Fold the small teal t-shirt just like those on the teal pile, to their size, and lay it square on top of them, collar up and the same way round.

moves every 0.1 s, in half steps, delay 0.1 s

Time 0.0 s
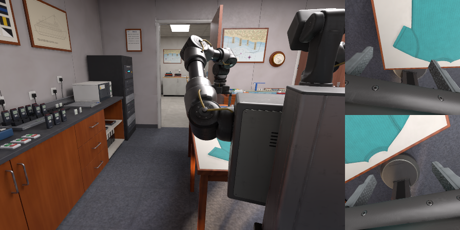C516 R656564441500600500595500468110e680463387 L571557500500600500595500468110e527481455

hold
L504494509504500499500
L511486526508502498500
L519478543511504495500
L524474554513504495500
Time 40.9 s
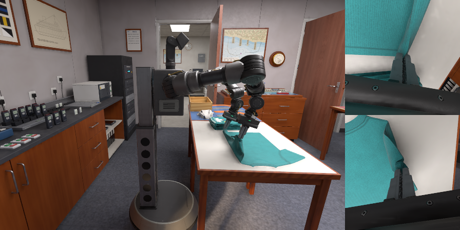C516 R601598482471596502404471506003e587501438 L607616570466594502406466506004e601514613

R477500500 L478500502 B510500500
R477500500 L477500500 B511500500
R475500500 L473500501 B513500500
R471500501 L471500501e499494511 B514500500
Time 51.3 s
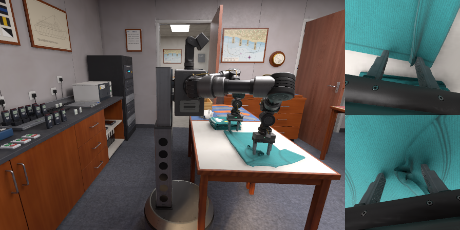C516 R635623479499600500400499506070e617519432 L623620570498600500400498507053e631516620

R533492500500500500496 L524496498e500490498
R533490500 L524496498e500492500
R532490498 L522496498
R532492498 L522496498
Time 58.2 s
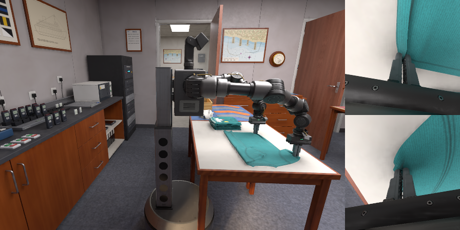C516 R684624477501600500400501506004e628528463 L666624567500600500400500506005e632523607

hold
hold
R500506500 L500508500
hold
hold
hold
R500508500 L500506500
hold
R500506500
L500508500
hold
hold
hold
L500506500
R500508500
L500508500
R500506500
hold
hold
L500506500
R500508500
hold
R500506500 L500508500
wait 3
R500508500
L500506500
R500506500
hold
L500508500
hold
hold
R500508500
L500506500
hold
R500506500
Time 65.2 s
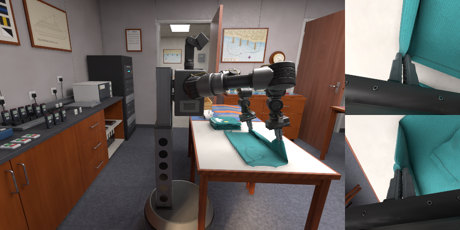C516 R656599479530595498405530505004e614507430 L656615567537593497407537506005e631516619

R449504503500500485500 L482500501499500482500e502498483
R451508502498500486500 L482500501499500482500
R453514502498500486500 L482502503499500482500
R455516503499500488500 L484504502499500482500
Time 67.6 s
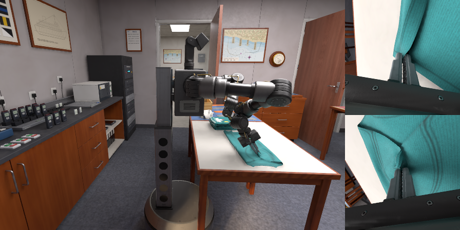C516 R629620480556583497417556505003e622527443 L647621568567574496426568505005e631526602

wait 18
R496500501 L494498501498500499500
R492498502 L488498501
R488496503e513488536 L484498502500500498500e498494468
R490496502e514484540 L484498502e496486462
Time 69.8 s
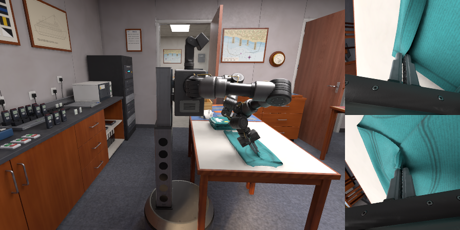C516 R628620480556583497417556505003e623526445 L645620568568573495427568504005e631526601

R494498500e508488525
Re504496507
L500500500
hold
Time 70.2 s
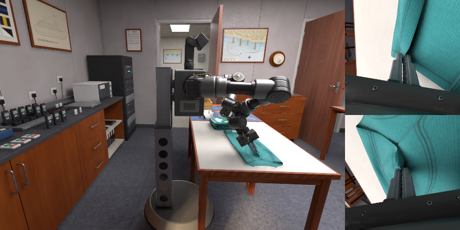C516 R627619480556583497417556505003e625524450 L643620568568573495427569504005e631525595

hold
R500500500
hold
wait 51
R496500501 Le500494492
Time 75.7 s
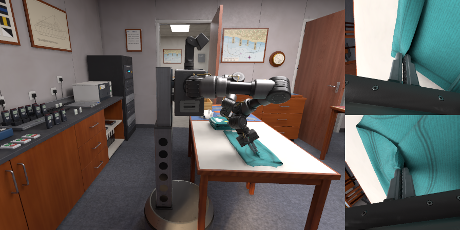C516 R627619480556583497417556505003e625524450 L643620568568573495427569504005e631525595

R492500502500502500500e512490540 L498500500500498502500
R492500502e512482548 Le498484484
R494498501500500498509e510488539 L500498500500500500508
R500496500e502492510 L504494499
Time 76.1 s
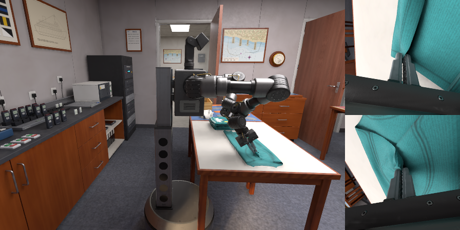C516 R626620481556583496418556505003e626522456 L643620568568573496427568504005e630523593

R508494498500500500517e495492481 L508492498502500500513e500488500
R510494498e493494471 L508492498e499490502
R510492498500500500509e492492475 L508490500500500500509e498488509
R508490500e490490478 L509490502e499488513
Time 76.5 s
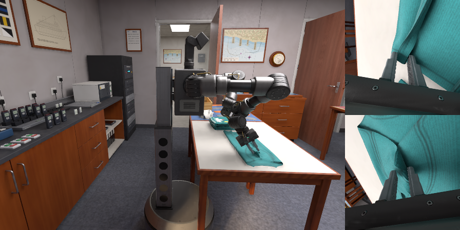C516 R626619480557582496418557505021e626521455 L644619568568573497427568504022e630521593

R509492502500500500509 L506494500500500500510e499490511
R507494502 L506494500e500494508
R504498499 L504496499e500496506
Le500498502
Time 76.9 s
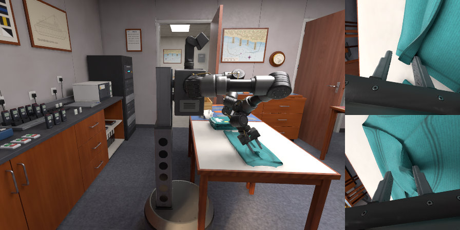C516 R628617481557582496418557505039e625519451 L646617568568573496427568504041e630519595

hold
hold
hold
hold
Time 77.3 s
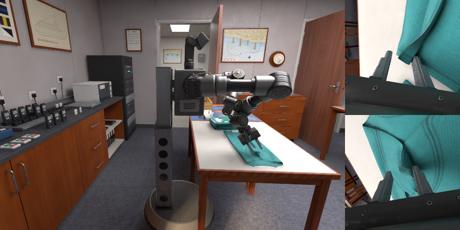C516 R628617480557582496418557505039e625519450 L646617568568573496427568504041e630518595

R500502498501500512503 L498502500499500513500e506500548
R500504498502500524506e464498406 L496502501500502525503e509498591
R500502500503500528500e467498418 L496500501501502529500
R499502502503500526504e471502441 L496502501501502527505
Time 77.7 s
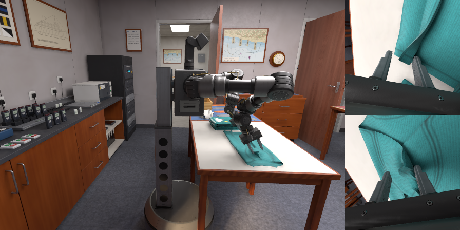C516 R629618480547588497412547506045e621519440 L646617568559580496420559505044e631518604

R499502502502500524500 L496504499500500525500
R498504500502500522504 L496502499500500525500
R500504500501500520500 L496502499500500525500
R500504500501500518504 L494502501502500522505
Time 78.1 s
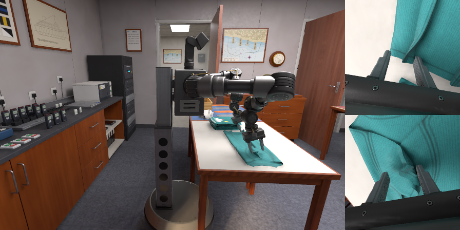C516 R628618480531595498405531506053e617518432 L645618568543590497410543505046e631516614

R500502500503500518500 L494502501501500520500
R498502499503500518500 L496502501501500518500
R498504499503500518500 L494504500502500522500
R496506501501500518505 L492504500501500527500
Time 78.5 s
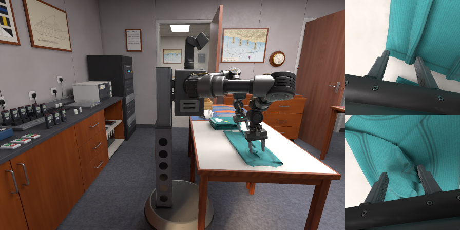C516 R628619480518598499402518506057e615518430 L644619568529596498405529506051e631515618

R496506501501500518500 L490504501501500529500
R496506501501500518503 L490506502501500529505
R496508501500500516500 L492506500501500527500
R494508500502500516500 L492504500502500524503
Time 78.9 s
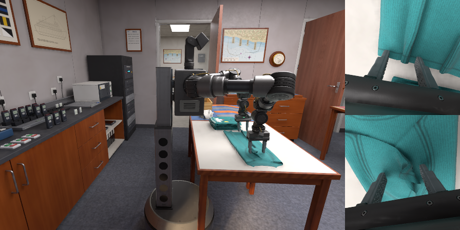C516 R627620480505600499400505506065e615518430 L642620568509600499401509506055e631516619

R485504500501500510500 L486504502502500516500
R475500500501500504497 L480502501500500508496
R469498502 L478500502
R470498504 L478500502500500502500
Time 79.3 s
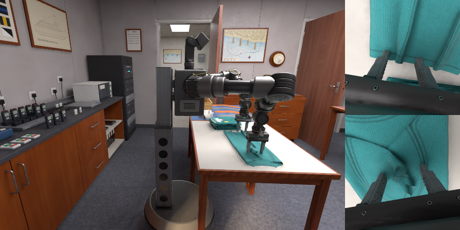C516 R624621480499600500400499506063e616519430 L639620568498600499400498506052e631517619

R472500503 L478502502501500504500
R471500501499500502496 L480502501501500504500
R469498502 L480498503e500492498
R469496502500500498500 L482496503500500502497
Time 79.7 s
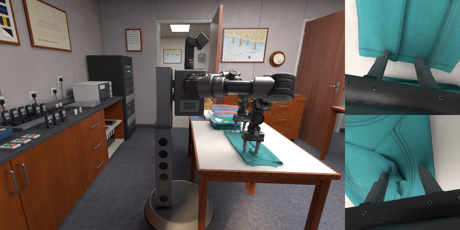C516 R617621481498600500400498506058e615519430 L634621569496600500400496506052e631518619

R469494502 L482494501
R469494502500500498496 L480494501
R472494503 L482494501
R472492503 L482494503
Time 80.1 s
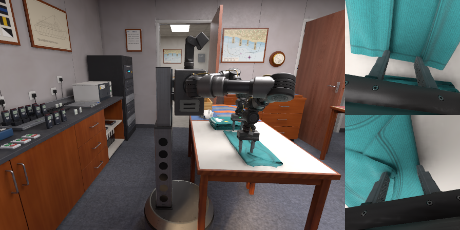C516 R611620481500600500400500506054e615519430 L630619569496600500400496506049e631516620

R471484501 L478484502500500498500
R469474502 L476474502499500496500
R469468502 L473470501499500494500
R471470501 L475472500499500494500
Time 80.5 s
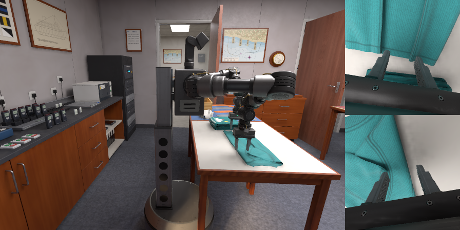C516 R605616482500600500400500506054e616517430 L625616569498600500400498506049e630514621

R482482501500500500500 L484482502
hold
hold
hold
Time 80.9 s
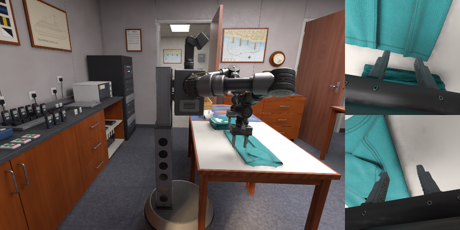C516 R601613482500600500400500506054e616514431 L623612570500600499400500506049e630511622

B500500499
B500500493
B500500480
R500500498 L500500498 B500500465
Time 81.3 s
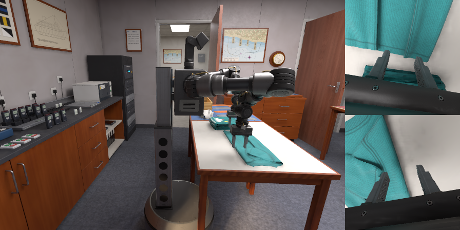C516 R601613481500600500400500508054e615514430 L623613568500600499400500507049e630511621

L501500496 B500500452
B500500442
L499498496 B500500434
B500500429
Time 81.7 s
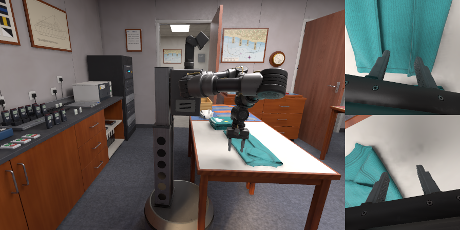C516 R590613469500600500403500523054e599514418 L626613552499600499403500523049e640511605

R498498499e498494499 B500500427
R498500499e501492504 B500500429
Re500498500 B500500431
B500500439
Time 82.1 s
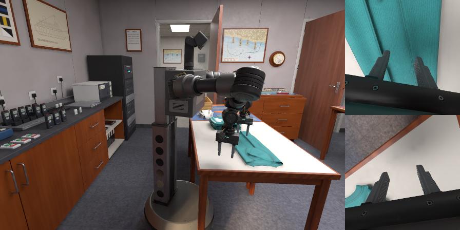C516 R572613455500600500410500543054e569513404 L624612528499600499410500543049e650511577

B500500448
B500500460
R502498501 B500500473
L501502504 B500500488
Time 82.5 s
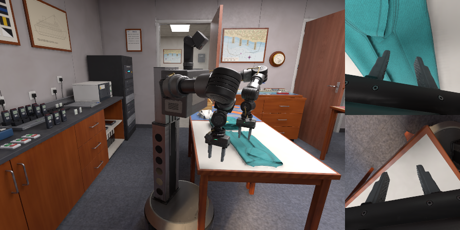C516 R558613448500600500417500556054e546514397 L621612512499600500417500556049e653511555

R503500503
L501500504
hold
hold
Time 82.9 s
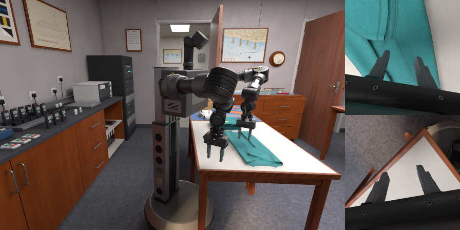C516 R558613448500600500418500557054e543514397 L621613512499600499418500557049e654511553

hold
R509498504500510498500 L506498490500510500500
R520496507501522498496 L512498481500522500497
R527496510501526498500 L516496473500526500500
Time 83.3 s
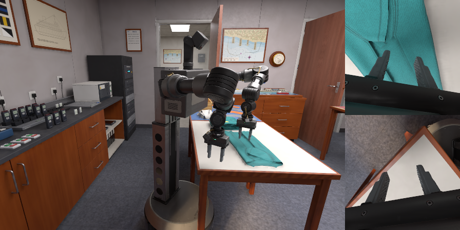C516 R559612448500600500421500561054e544514397 L621612510499600499421500561049e653511553

R532496511501528498500 L519496468500528500500
R538494513501528496500 L521494460500530500500
R543494516501530496496 L524494455500530498500
R548494517503530495500 L527494452500530498500
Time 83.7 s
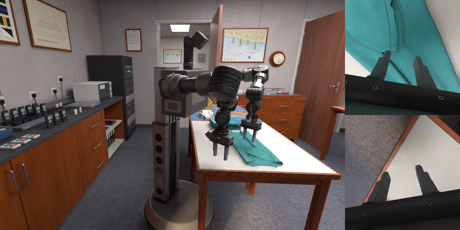C516 R566611451503600501435501576046e547512399 L625611503499600500435499576046e652510549

R552494518503532495500 L530496447500530500496
R556496519501532496500 L531496443500532500500
R558498518501532498496e536492528 L532498440498532499500e476492461
R559498520501532498500 L534498438498532499500
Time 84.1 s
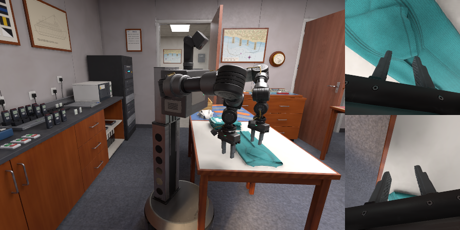C516 R578611454506600501455502589042e553512404 L632611491499600500455499589042e648509543

R560500518501532496500 L534498438500532498497
R558504518503532495500 L532502438500532500500
R558506516503530495496 L532506440500532500500
R555510515501528496500 L530510441500530498500
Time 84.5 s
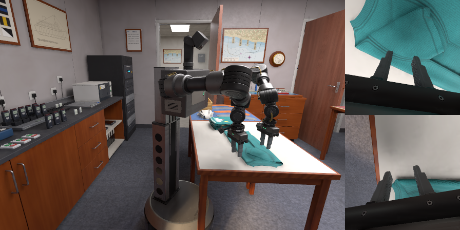C516 R590611458508600501478501597038e561512409 L639611478499600500477499597039e641509533

R553512515501528496500 L527512444500528498500e466532455
R547518513501528496500 L523518451500526498500e472544462
R540522510501526496500 L520522456498526499497e466548463
R533524506501518498500 L515526463500520498500e466546463
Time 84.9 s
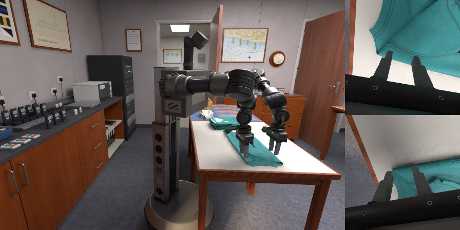C516 R601614461511599500499500600038e567515415 L644614466500600500498500600039e634516523

R526524504500512498497 L509526471500512500500e467548467
R515522502 L505526480
R509520502 L503522487
R504512501 L502512493
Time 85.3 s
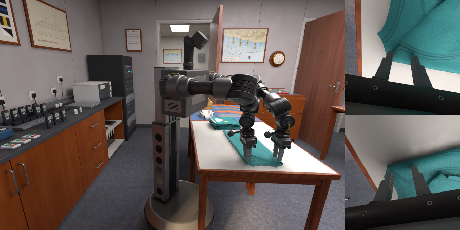C516 R606619462512599499506500600035e570520418 L646620461499600500506500600036e627526516

L500504498
hold
hold
hold
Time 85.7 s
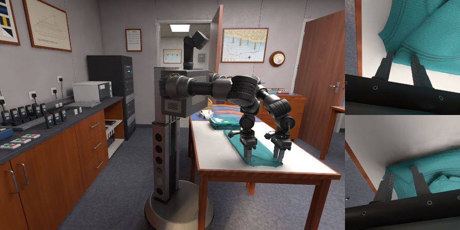C516 R606620462512599499506500600035e570521418 L646621460500600500506500600036e625528515

hold
R500502502502500500500 L500504500
R500508502504500499500 L499510502504500499500
R501512504506500500500 L499514502506500499500
R500514502508500500500 L499514502508500500500
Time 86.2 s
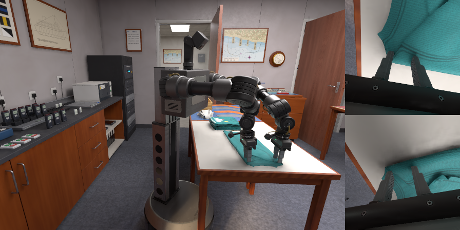C516 R607621462512599500506499600035e570522417 L646622460500600501506499600036e624529514

R500512502 L500514502
R500510502 L500510500
R502506501 L500508502
R502506501
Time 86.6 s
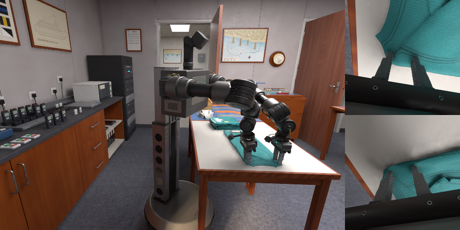C516 R607624463512599504506495600035e569524416 L646624460500600505506495600036e619533511

R500506500502500500500
R500506500 L498508500
L499508502
R501506504 L499508504
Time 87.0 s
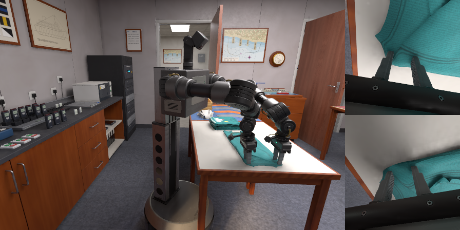C516 R607624463513599504506495600035e569525416 L647624461500600504506495600036e619533511

R501506504500500500496 L500508506502500500496
R500506506 L498508507
R500506506500500500490 L498508509500500502490
R501506506500500502496 L500506508500500502496
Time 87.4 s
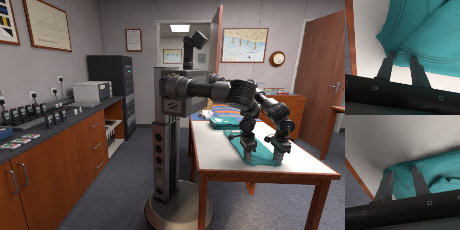C516 R607624463513599504506495600032e569525416 L647624461501600505506495600032e620532512

R501506506500500502497 L500506508500500502497
R500506506 L500508506
R500506506502500500490 L500508506502500501492
R500506506 L500506506
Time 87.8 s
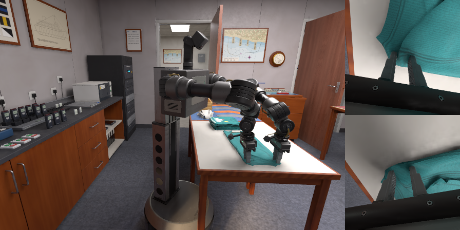C516 R607624464512599504506496600027e570525417 L646624462500600504506496600023e622531513

R501506506500500500497 L500508506500500500496
R501506506 L500508508
R501506506500500500495 L500506508500500502496
R500508506 L502506508
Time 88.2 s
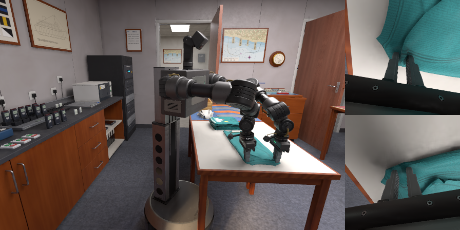C516 R607624465512599504506496600016e570525418 L646624463501600505506495600016e624531514

R499506504500500500497 L501508506500500500496
R499506504
hold
R500508502
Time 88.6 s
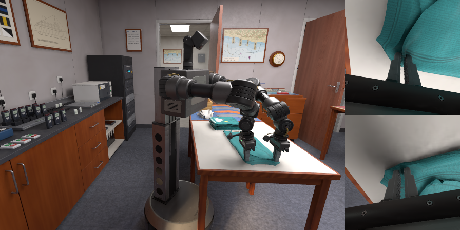C516 R607624466513599504506496600009e571525418 L647624464501600504506496600009e625530515

R500508500502500501495 L500506502
R500506502502500501495
R500508500 L500508502
hold
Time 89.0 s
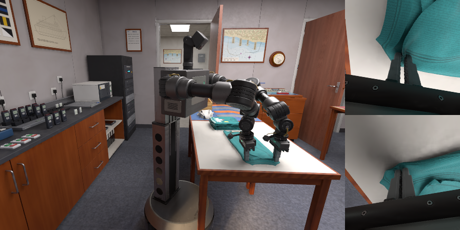C516 R607624466513599504506495600002e571525418 L647624464501600504506496600009e625530515

hold
R500506500
hold
R500508500
hold
hold
hold
hold
hold
hold
hold
hold
R500506498
hold
R500508500
hold
hold
hold
hold
hold
hold
hold
hold
hold
hold
hold
hold
L500510502
L500508502
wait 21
R499496502498500500500 L501496504
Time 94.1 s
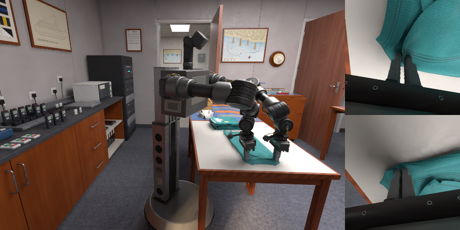C516 R607624466513599504506495600002e571525418 L647624464501600504506496600009e625530515

R499486504496500501500 L502486508500500502500
R500478508496500501500 L501476510499500502500e523484519
R499472513496500501500 L501470512496500501500e532480527
R500468515494500501500 L502466516494500501500
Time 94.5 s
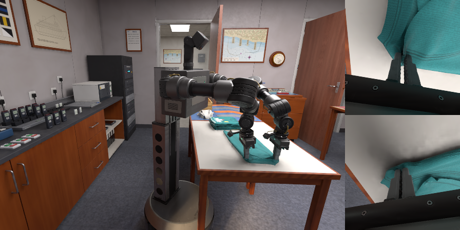C516 R607620468512599502506497600002e572523419 L647621466500600504506496600008e628528517

R500466516494500501500 L500464516494500500495
R501464520494500501500 L501464520494500500500
R502464522494500501500 L502464522494500501500
R502466524494500501500 L502466524494500501500
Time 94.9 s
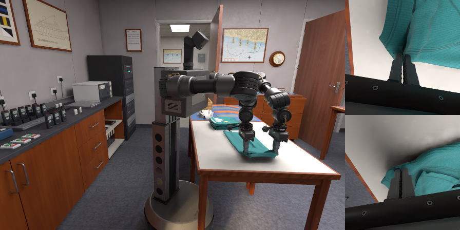C516 R607613471511599498506501600002e575517424 L647613470500600499506501600005e637521525

R500470525494502500500 L500468525
R500472525 L500472525496500501500
R502476522496500501500 L501476520496500501500
R502482516 L500482516
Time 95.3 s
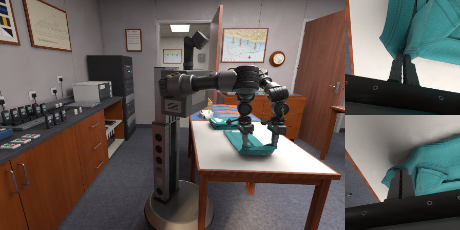C516 R607606477512599495507505600002e578511430 L647606475499600496506504600005e643515534

R501486512498500500500 L501488512498500500500
L500494508
R499498502
hold
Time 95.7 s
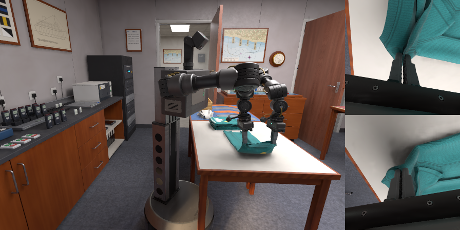C516 R608604479511599493507506600002e579509433 L647604477499600495506505600005e646513538

hold
hold
R502494508 L501492506498500499500
R502488516 L503486512496500499500
R502480522 L503480520494500500500
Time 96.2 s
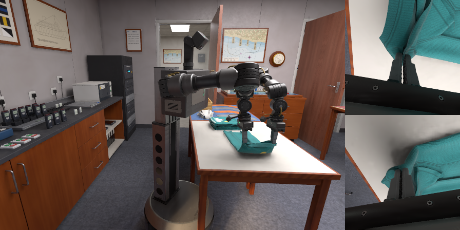C516 R608603480511599493507506600002e580508434 L648603478500600494506506600005e646513539

R501476527e507472527 L500476525494500501500
R502472531498500500500e509462535 L502472531494500501500
R501472535e509456543 L501470535492500502500
R502470541500500502500e507458544 L502470541492500500500
